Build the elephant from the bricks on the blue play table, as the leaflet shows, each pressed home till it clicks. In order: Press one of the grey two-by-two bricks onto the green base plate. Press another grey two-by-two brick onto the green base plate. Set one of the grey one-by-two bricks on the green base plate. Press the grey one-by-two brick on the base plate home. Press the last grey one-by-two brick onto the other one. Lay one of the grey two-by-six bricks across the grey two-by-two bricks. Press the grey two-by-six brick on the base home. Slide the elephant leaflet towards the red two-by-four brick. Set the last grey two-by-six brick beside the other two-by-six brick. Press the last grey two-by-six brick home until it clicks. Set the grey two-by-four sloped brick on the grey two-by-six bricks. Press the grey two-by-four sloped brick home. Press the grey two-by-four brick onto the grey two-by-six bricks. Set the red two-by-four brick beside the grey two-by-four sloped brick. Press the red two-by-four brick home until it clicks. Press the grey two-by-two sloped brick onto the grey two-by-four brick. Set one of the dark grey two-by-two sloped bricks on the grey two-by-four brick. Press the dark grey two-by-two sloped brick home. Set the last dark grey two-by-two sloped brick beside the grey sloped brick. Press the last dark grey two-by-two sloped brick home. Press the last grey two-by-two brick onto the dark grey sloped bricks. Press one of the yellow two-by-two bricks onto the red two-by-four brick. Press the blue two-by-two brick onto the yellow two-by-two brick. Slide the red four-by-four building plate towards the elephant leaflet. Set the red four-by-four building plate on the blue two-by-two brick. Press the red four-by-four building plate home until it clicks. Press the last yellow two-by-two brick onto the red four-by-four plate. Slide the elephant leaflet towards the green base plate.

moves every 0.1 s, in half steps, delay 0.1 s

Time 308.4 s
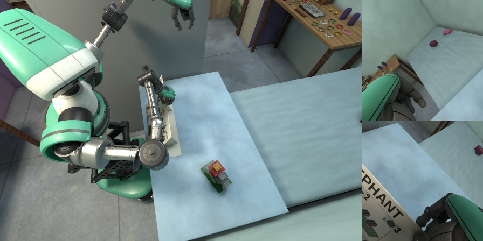C558 R476681390481598492590521538000t517540624i524554626m502550624r490541557l479540552e474641300 L502600432512599502401512496013t515473624i515433625m507457574r490460566l479461560e418608468

R522498411498488501500
R522498411498494501500t497522491m499493496r500502499
R522498411
R522500411e453496414
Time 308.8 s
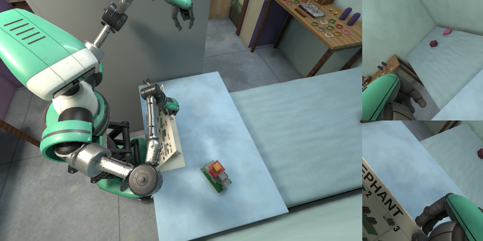C558 R479681374481598491587521545000t519539624i526554626m507550625r490541556l478541551e468642281 L502600432512599502401512496013t515473624i515433625m507457574r490460566l479461560e418608468

R522498411
R522498411500502500500
R521498409500502500500t496522490i494485493
R522498411
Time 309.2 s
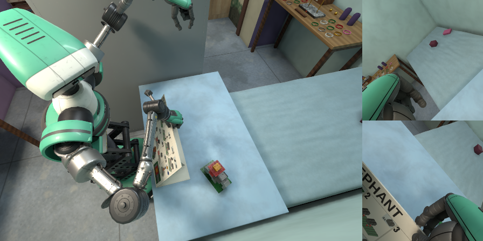C558 R484681354481598491587521545000t518540624i526554626m505550625r490543556l478541551e457642264 L502600432512599502401512496013t515473624i515433625m507457574r490460566l479461560e418608468

R523498413
R521498416
R517500425500502500500
R517500437t497520491m500492495
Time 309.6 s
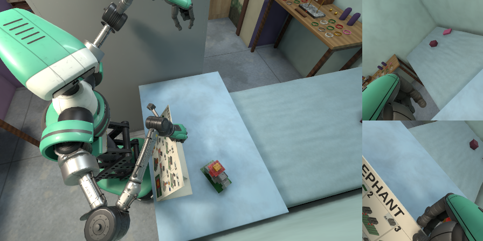C558 R488681338481598491587521544000t517540624i523554626m505550625r490543556l478541551e444642251 L502600432512599502401512496013t515473624i515433625m507457574r490460566l479461560e418608468

R513500451
R510500462
R504500479
Rt496521491m499493496
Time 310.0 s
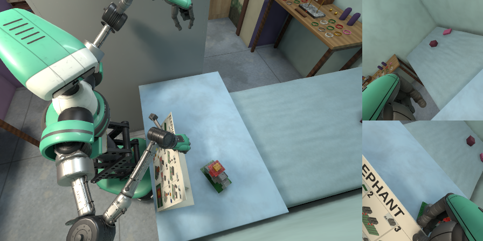C558 R491681325481598492588521544000t517540624i523554626m506550625r490543556l478541551e435641246 L502600432512599502401512496013t515473624i515433625m507457574r490460566l479461560e418608468

hold
hold
Rt498511496i499492497m500496498
Rt501500500i500499500m501500500
Rt500499500i500501500m500501500
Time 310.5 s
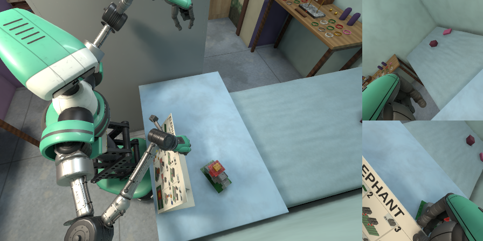C558 R491681324481598491588521543000t516540624i523554626m506550625r490543556l478541551e435641246 L502600432512599502401512496013t515473624i515433625m507457574r490460566l479461560e418608468

Rt500498500i499502500m500501500
Ri499502499m500502499
Rt499498500i500502500m500503500
Rt499491500i500507500m500512500r500499504l500500502
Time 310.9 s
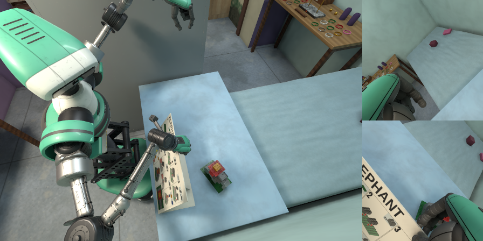C558 R491681324481598491588521544003t517537624i523557625m506553625r490543556l478541551e435641246 L502600432512599502401512496013t515473624i515433625m507457574r490460566l479461560e418608468

Rt498486500i501512500m500516500l500499503
Rt499482500i501516500m500518500r500498507l501498506
Rt499482500i501518500m500518500
Rt500481500i500518500m500518500r500501503l500500503
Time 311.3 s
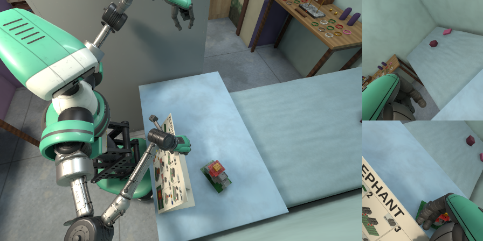C558 R491681324481598491588521544029t516525624i523568626m506568625r490542560l478540554e435641246 L502600432512599502401512496013t515473624i515433625m507457574r490460566l479461560e418608468

Rt500481500i500518500m500519500r500500502l500500502
Rt500481500i500518500m500518500r500500502l500500502
Rt500484500i500515500m500518500
Rt500486498i500514498m500515500
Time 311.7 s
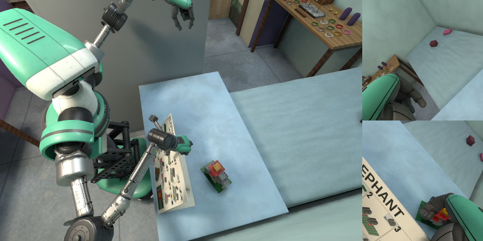C558 R491681324481598491588521544081t515498625i524594626m506594625r490541565l478540559e435641246 L502600432512599502401512496013t515473624i515433625m507457574r490460566l479461560e418608468

Ri500509498m500510500r500499501
hold
hold
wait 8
R502492499
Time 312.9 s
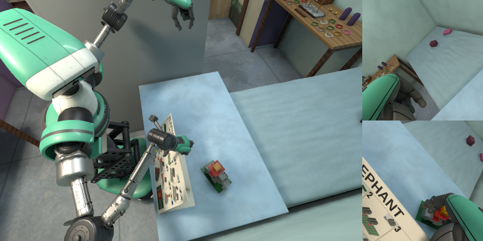C558 R491681324481598491588521544096t515488623i524605624m507606625r490540566l478540559e435641246 L502600432512599502401512496013t515473624i515433625m507457574r490460566l479461560e418608468

R503482501
R506466503
R510448506
R508444509
